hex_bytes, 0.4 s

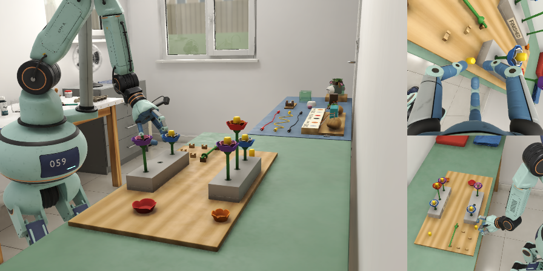R -154 323 1259, 52 71 -48, -33 -35 -88, 34, tips 0 -25 146, 21 13 147, -22 13 147. Base. Camera 406, -1 25 97, 100 3 0

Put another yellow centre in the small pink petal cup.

7FA80B8407E88067F0C25800800800800800800800800800800800800
